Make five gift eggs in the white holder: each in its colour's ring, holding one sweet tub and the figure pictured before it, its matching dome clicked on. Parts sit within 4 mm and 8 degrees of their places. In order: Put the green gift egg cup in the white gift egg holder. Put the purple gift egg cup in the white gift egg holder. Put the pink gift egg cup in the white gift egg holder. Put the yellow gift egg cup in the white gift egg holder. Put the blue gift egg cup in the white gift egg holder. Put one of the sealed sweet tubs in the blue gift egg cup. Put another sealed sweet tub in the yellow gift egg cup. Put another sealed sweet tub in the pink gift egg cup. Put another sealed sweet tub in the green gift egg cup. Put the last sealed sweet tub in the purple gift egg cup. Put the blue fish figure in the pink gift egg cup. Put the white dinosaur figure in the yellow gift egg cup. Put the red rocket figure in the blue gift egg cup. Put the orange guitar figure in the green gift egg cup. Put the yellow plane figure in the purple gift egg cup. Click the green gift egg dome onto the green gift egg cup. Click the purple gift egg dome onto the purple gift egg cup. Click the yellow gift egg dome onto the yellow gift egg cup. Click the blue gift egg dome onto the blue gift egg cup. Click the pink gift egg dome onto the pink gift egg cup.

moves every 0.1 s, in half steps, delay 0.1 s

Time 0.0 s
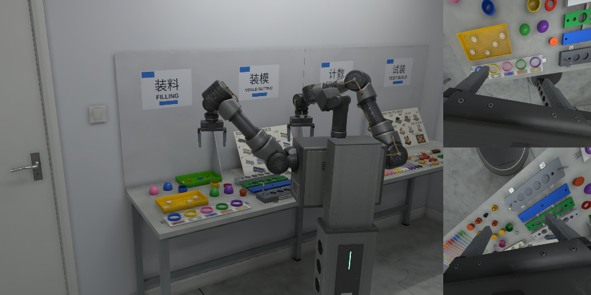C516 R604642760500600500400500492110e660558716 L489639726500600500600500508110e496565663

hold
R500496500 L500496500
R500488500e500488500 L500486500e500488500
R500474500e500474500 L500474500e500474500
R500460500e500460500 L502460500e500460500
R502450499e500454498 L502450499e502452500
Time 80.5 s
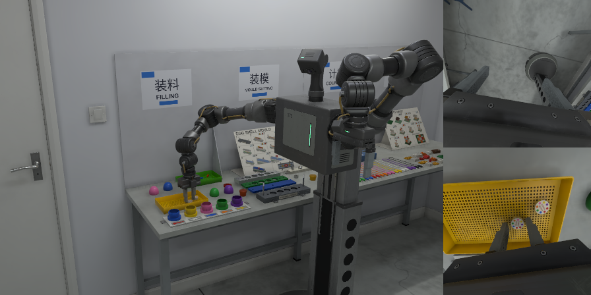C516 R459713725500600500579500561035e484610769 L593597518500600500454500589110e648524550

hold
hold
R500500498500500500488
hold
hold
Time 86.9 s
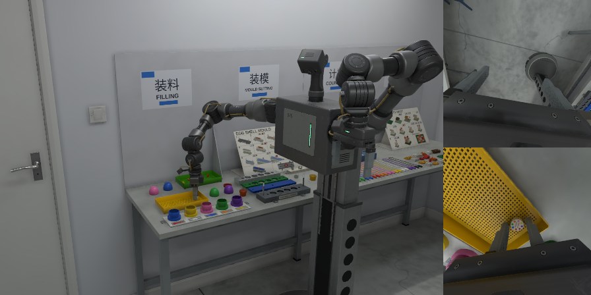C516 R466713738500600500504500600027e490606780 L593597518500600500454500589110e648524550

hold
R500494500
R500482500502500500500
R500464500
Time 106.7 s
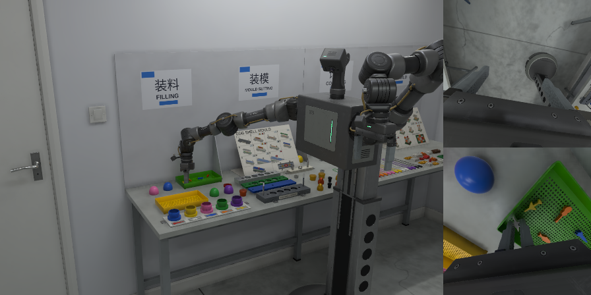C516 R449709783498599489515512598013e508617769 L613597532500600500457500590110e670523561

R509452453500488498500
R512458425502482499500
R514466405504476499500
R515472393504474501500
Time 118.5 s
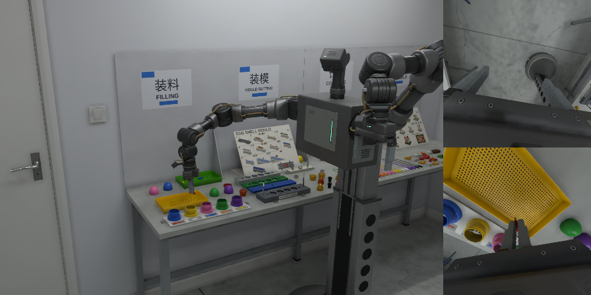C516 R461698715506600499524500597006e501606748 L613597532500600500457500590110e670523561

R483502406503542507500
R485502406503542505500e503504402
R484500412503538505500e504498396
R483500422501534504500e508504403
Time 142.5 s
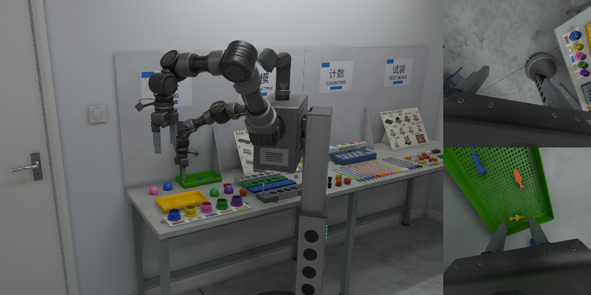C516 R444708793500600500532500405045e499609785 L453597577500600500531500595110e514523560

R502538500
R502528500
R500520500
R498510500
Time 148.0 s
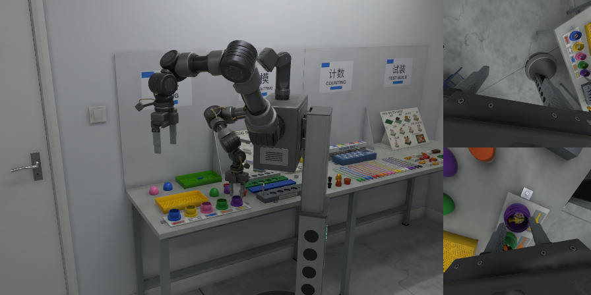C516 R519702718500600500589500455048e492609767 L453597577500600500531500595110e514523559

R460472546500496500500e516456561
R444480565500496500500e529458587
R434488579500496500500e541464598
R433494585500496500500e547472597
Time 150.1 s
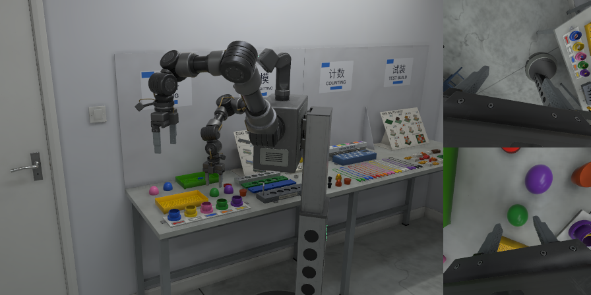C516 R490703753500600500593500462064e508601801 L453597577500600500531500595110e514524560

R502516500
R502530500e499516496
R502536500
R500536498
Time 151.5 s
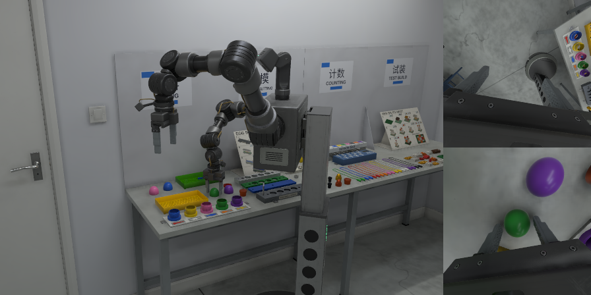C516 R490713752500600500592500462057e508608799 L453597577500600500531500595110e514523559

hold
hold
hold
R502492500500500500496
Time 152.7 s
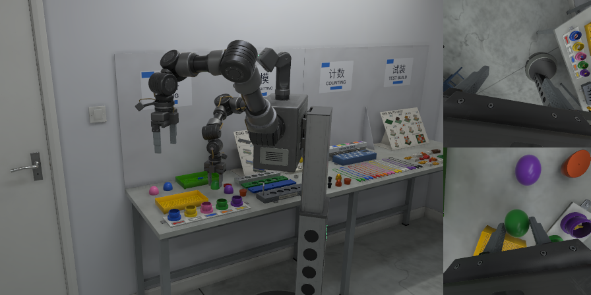C516 R493698742500600500593500462050e503599794 L453597577500600500531500595110e514523559

R525474393e446488407
R525480393
R525486393
R525496403
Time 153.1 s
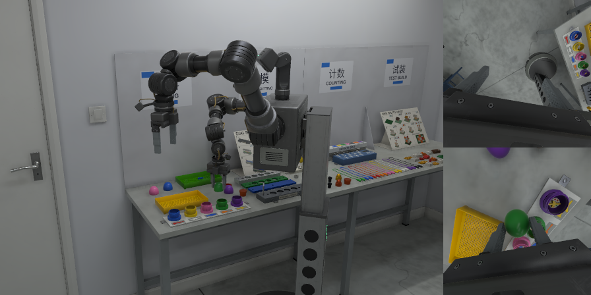C516 R498694721500600500593500462050e493597775 L453597577500600500531500595110e514523559

R521506421
R513514446
R506520473
R502518492
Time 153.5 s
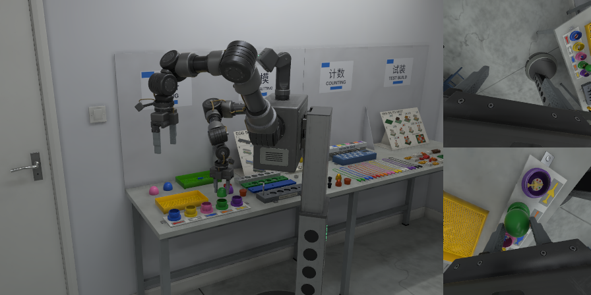C516 R501696709500600500593500462051e489601762 L453597577500600500531500595110e514523559

R502510500500500500505
hold
hold
hold
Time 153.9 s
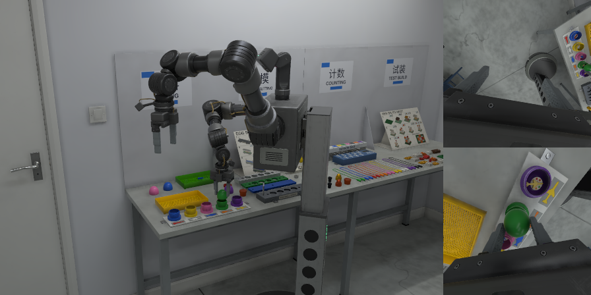C516 R501697709500600500593500462052e489602762 L453597577500600500531500595110e514523559

hold
hold
R496506499
R494514499500502502500
R497520497
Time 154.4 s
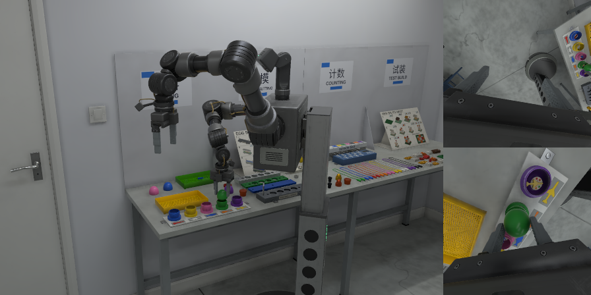C516 R500698709500600500593500462052e489603762 L453597577500600500531500595110e514523559

R498520500
R500516500
R500512500
R502512500
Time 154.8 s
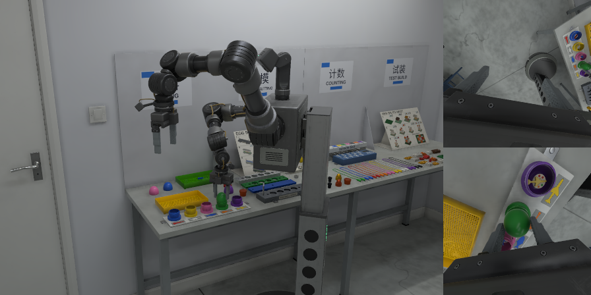C516 R500702708500600500592500462052e490606762 L453597577500600500531500595110e514523559

R500514500
R500520500
R500524502
R500524502
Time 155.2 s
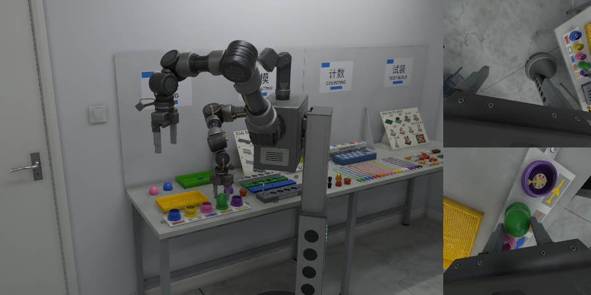C516 R500702708499600500592501462053e490607762 L453597577500600500531500595110e514523559

hold
R500518500
R500510500e499502496
R500506502
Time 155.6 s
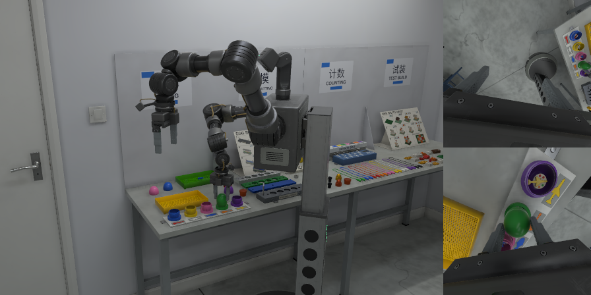C516 R500702708499600500592501462052e490606761 L453597577500600500531500595110e514524559

R500504502
hold
R500504500
hold
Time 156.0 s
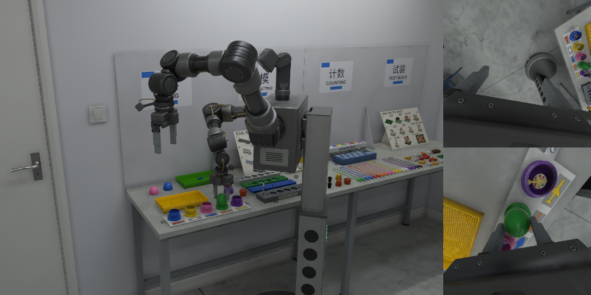C516 R500702708499600500592500462052e490606762 L453597577500600500531500595110e514524560

hold
R500500500 B500500500
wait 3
R500500500500500500512
hold
hold
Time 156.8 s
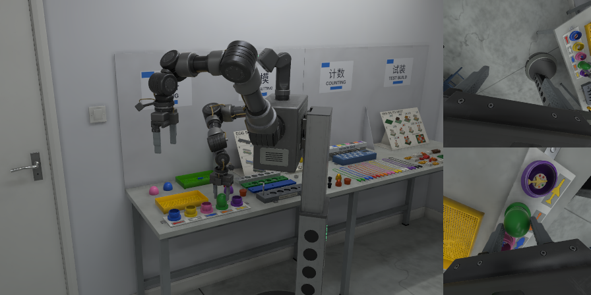C516 R500702708500600500592500462053e489606761 L453597577500600500531500595110e514524560

hold
hold
R500490500
R502476500
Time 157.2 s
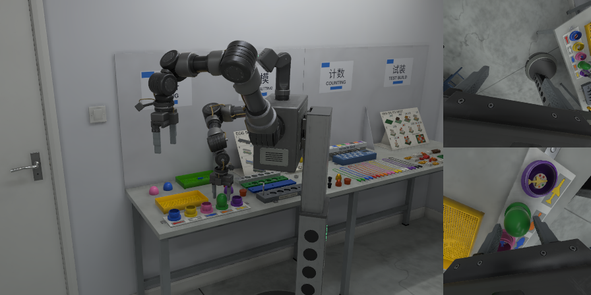C516 R500702708500600500592500462064e489605761 L453597577500600500531500595110e514524560

R501458502
R501446506
R506452528
R511466558
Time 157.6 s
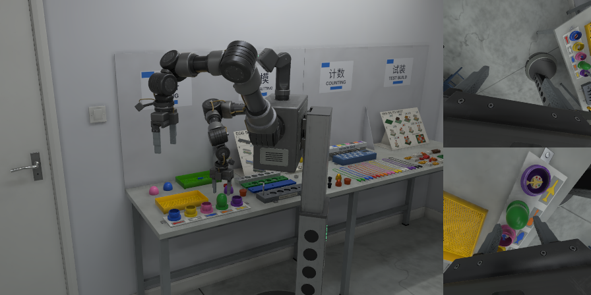C516 R500693710499600500592501462064e489598764 L453597577500600500531500595110e514523560

R518486590
R519498611
R522510622e554496620
R524516625
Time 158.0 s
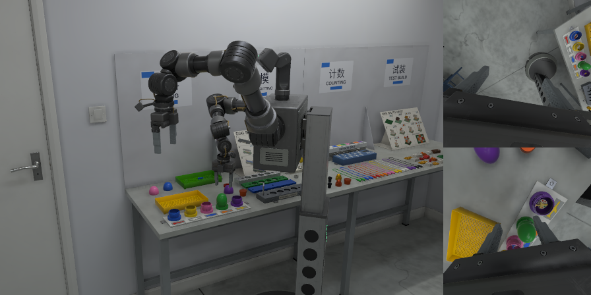C516 R504692730499600500592500462064e497596784 L453597577500600500531500595110e514524560

R523522620
R521526618
R520534607
R519536593
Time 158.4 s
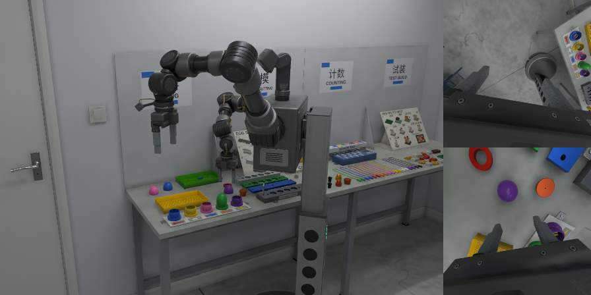C516 R508697753500600500592500462064e513599807 L453597577500600500531500595110e514524560

R513534565
R508528537e531512526
R501518515
R499508504
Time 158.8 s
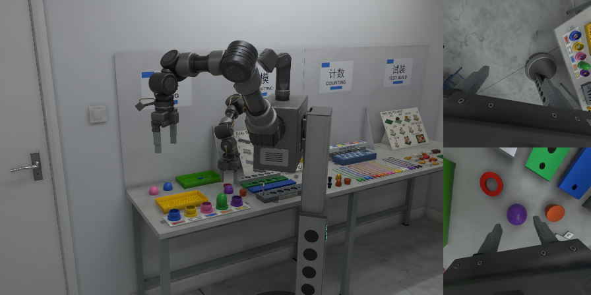C516 R510702763500600500592500462064e521602814 L453597577500600500531500595110e514524560

hold
hold
hold
R500506500
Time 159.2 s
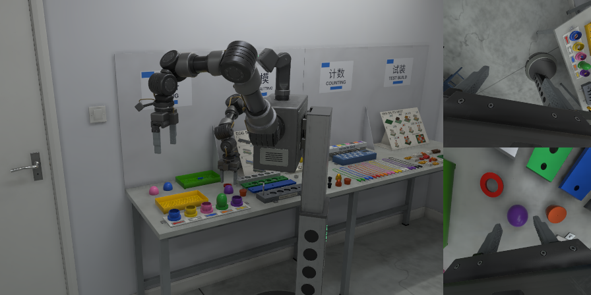C516 R510703763500600500592500462064e521602814 L453597577500600500531500595110e514524560

R500516498500500498500
R501528496
R499536498
R500538498
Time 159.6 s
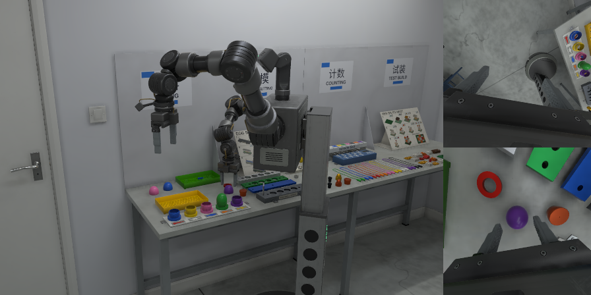C516 R510707762501600500592500462064e521606813 L453597577500600500531500595110e514524560

R500532500
R500522500
R500512500
R502506500
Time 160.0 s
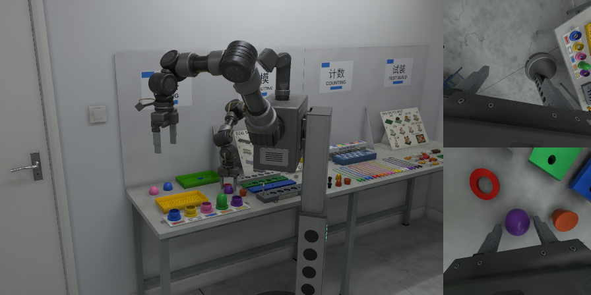C516 R510712762500600500592500462064e521610812 L453597577500600500531500595110e514524560

hold
hold
R500500500
hold
R500500500500500500483
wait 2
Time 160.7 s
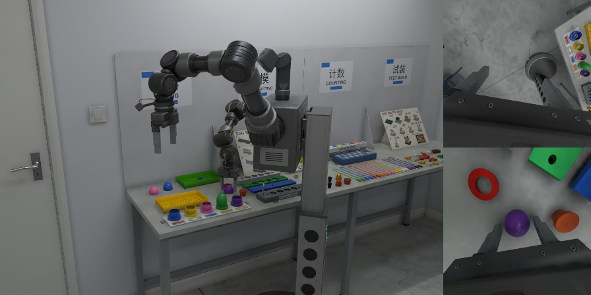C516 R510713762500600500592500462064e521610813 L453597577500600500531500595110e514524560

hold
hold
hold
R500492500
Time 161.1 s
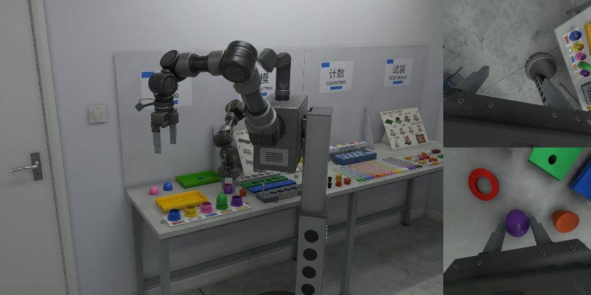C516 R510713762500600500592500462051e521610813 L453597577500600500531500595110e514524560

R500482500500498502496
R500468500
R500454498
R502448484500496500500
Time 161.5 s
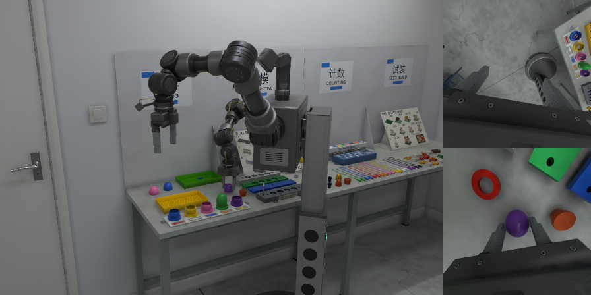C516 R510708762499600500593501462050e522606814 L453597577500600500531500595110e514524560

R509450461500488498500
R513456435500482498500e440470449
R518462414500478500500e422474422
R522468400500476500500e414484404
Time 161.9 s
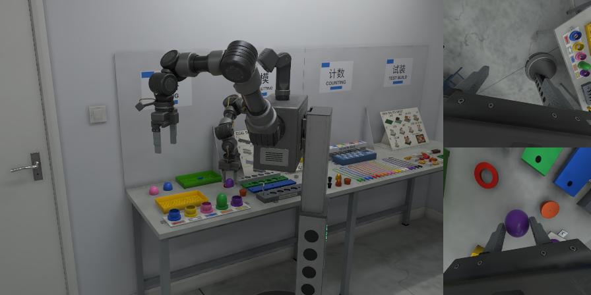C516 R511699753500600500596500470050e511600805 L453597577500600500531500595110e514524560

R523474392500474500500
R524480391500474500500
R525488393500474500500
R523496405500476500500
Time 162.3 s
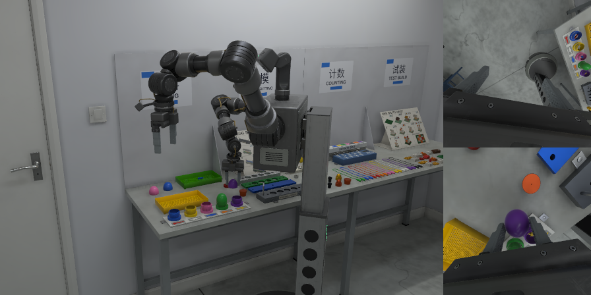C516 R516694733499600500599501487050e495600781 L453597577500600500531500595110e514524560

R517506420499480498500e460496390
R511514445498486500500e474490418
R506520473500492500500e486502454
R504516491
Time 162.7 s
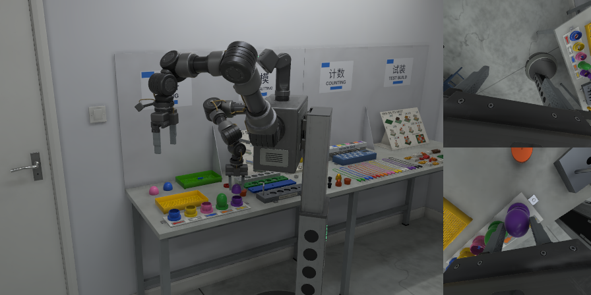C516 R519695718500600500600500500050e489600763 L453597577500600500531500595110e514524560

hold
R500502502500500500504
hold
R500500500
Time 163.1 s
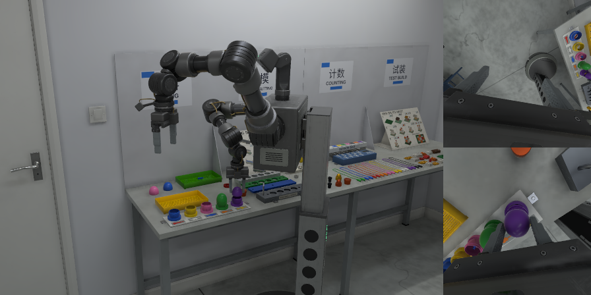C516 R520697718500600500600500501052e489601763 L453597577500600500531500595110e514524560

R500500500500500500504
hold
hold
R500506500
R500512498
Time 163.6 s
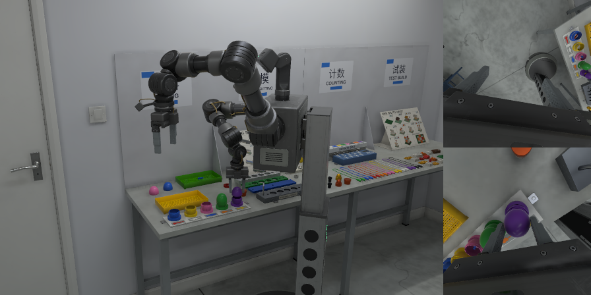C516 R519697718500600500600500501053e489602763 L453597577500600500531500595110e514524560

R500518498
R500520500
R500516502
R501512502
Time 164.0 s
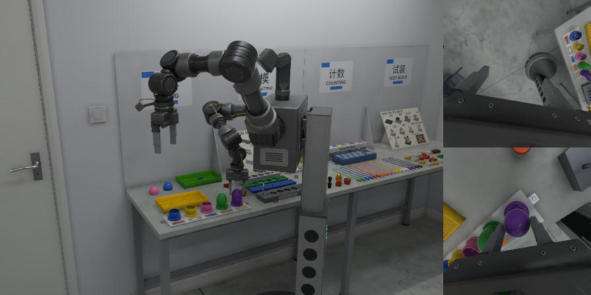C516 R519701718500600500600500500053e490605764 L453597577500600500531500595110e514524560

R502510500
R500514500
R500518500
R500522500
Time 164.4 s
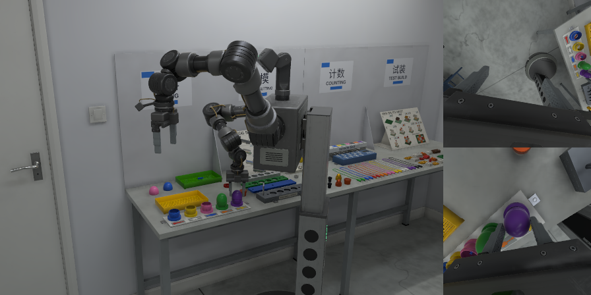C516 R520702718500600500600500501053e490607764 L453597577500600500531500595110e514524560

R500522500
hold
R500516500
R500508500
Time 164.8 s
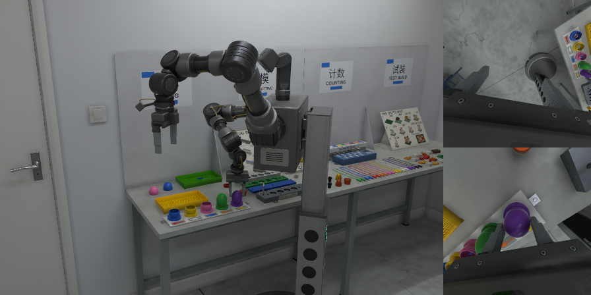C516 R520702718500600500600500501053e490607764 L453597577500600500531500595110e514524560

R500504500
R500502500
hold
hold
R500500500
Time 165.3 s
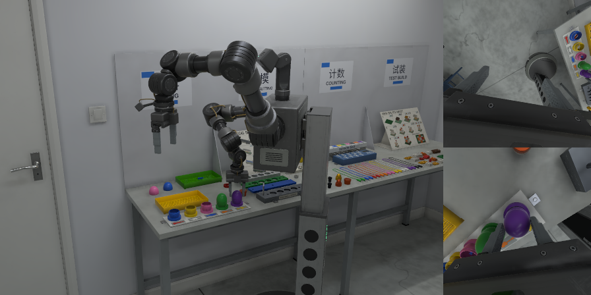C516 R519702718500600500600500501053e490607764 L453597577500600500531500595110e514524560

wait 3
R500500500500500500510
R500500500500500500509
hold
hold
R502496500
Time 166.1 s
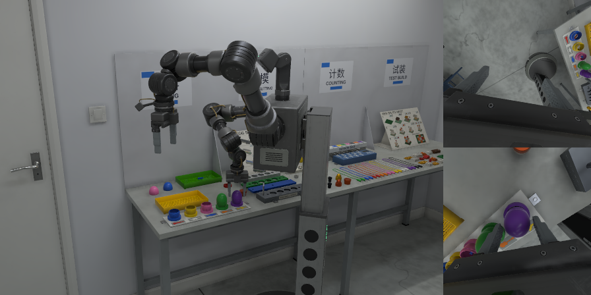C516 R519702718500600500600500501062e490607764 L453597577500600500531500595110e514524560

R502484500
R502468500
R500448500
R499440504
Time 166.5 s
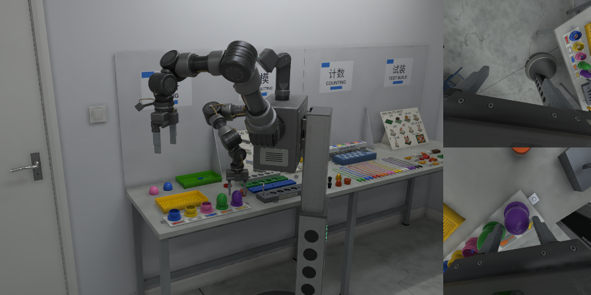C516 R520698718500600500600500501062e489601763 L453597577500600500531500595110e514524560

R497452514
R494472535502498499500
R489490565506494499500
R488500594510492500500
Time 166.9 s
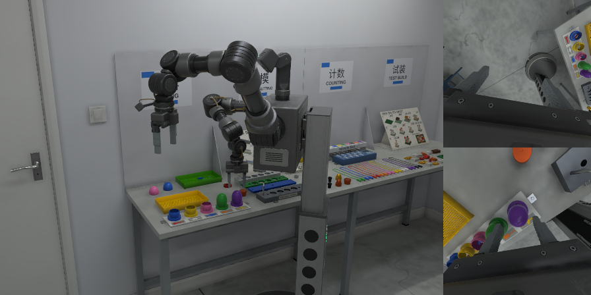C516 R519690722500600501600500501062e491593770 L453597577500600500531500595110e514524560

R490504611512490501500
R493506617512490501500e543488595
R499508619512490501500
R505508618512490501500
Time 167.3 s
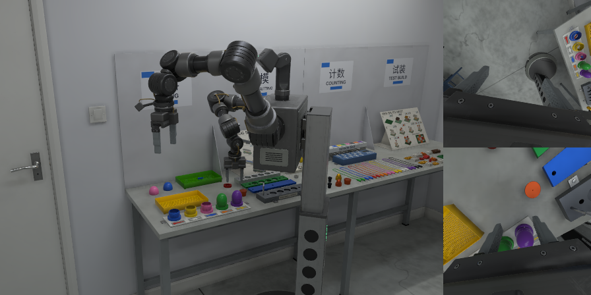C516 R517691743499600509600500508062e499592789 L453597577500600500531500595110e514524560

R513508620514490501500
R519508620514490503500
R528510616514490503500
R535510611514490503500
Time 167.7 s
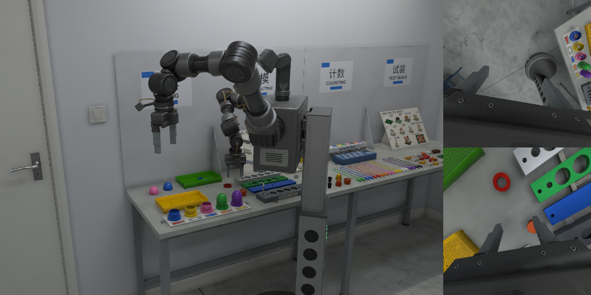C516 R519692767497599517599500515062e514593808 L453597577500600500531500595110e514524560

R542510611514490501500e591506577
R548510608514490501500e603508578
R554510603512490503500e618508575 Le500498498
R560512601512490503500
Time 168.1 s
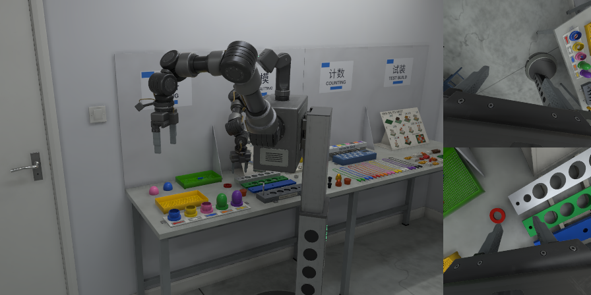C516 R527694788494597525598500522062e534594824 L453597577500600500531500595110e514523559

R566514596512490503500
R565510589513490505500
R563512574511490505500e664526537
R552512558510492502500e645530522
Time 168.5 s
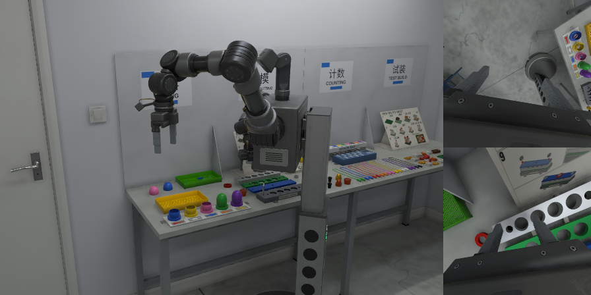C516 R540697807490594532596500528062e565598835 L453597577500600500531500595110e514524560

R534512537e603526508
R518508521504498501500e557514501
R504506507e524506502
Re506502501
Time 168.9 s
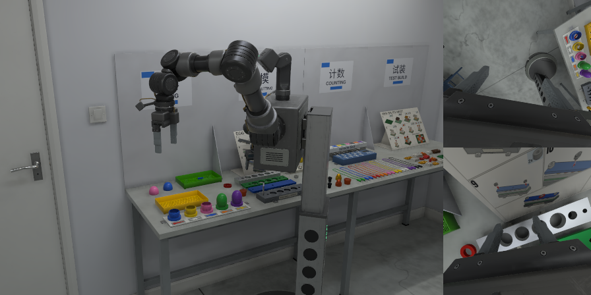C516 R546699814488593535595500531062e580602836 L453597577500600500531500595110e514524560

hold
hold
hold
B500500492
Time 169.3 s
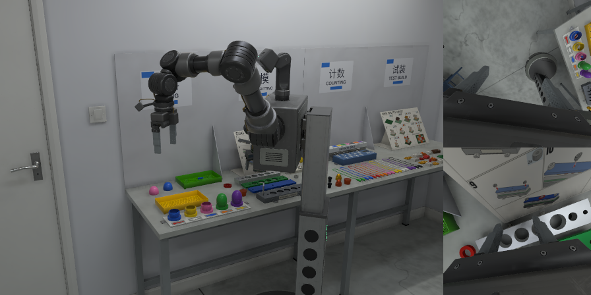C516 R546699814488593535595500531062e580602836 L453597577500600500531500595110e514524560

R500500500 B500500476
R502500500 L500500502 B500500457
R503502503 L499498506 B500500444
B500500439
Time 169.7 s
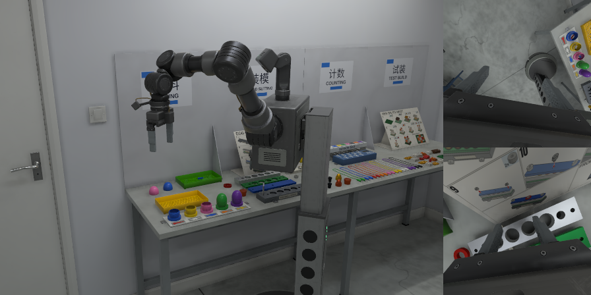C516 R558699816491593536597500523062e598602834 L445597588500600500539500592110e502524568

B500500443
B500500454
B500500470
L499502494
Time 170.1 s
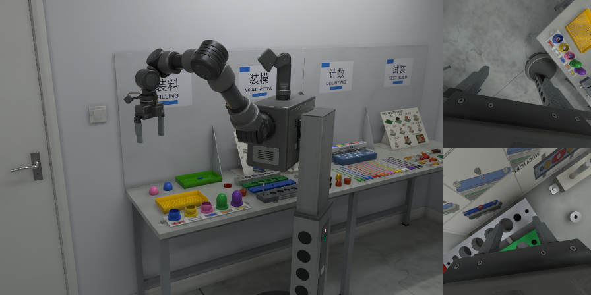C516 R581699818497593537600500508062e621602830 L433597611500600500553500585110e488523580

R496498499 L499502494
hold
hold
hold
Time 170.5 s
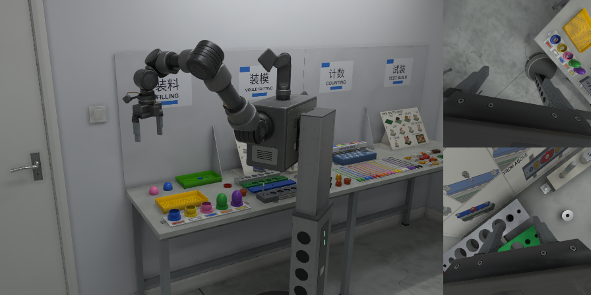C516 R582699817497593537600500507062e620602830 L433597611500600500553500585110e488524579

R500500500500500500460
R500500500500500500460
R500500500500500500460
R500500500500500500460
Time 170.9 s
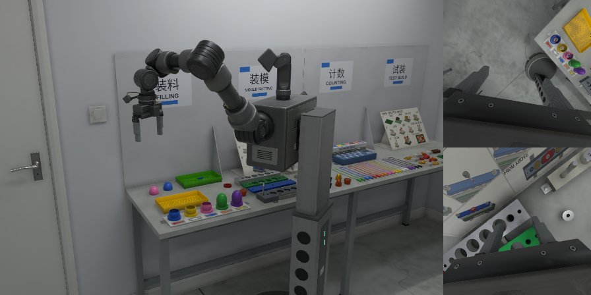C516 R582699818497593537600500507045e620602830 L433597611500600500553500585110e488524579

R500500500500500500462
hold
hold
hold
